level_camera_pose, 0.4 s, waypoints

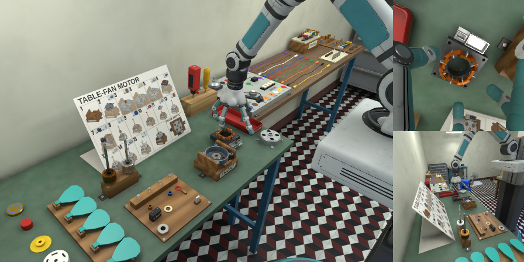R 164 653 1029, 0 100 -1, -95 0 -30, 86, tips 0 -51 146, 111 -36 131, 30 41 146, -30 41 146, -110 -36 132. Base. Camera 761, 2 57 82, 100 -4 0
R541663507500600499405500470086t500500500i500500500m500500500r500500500l500500500 B500500500

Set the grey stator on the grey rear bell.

R538678508500600500403500475086i502499499l496499496
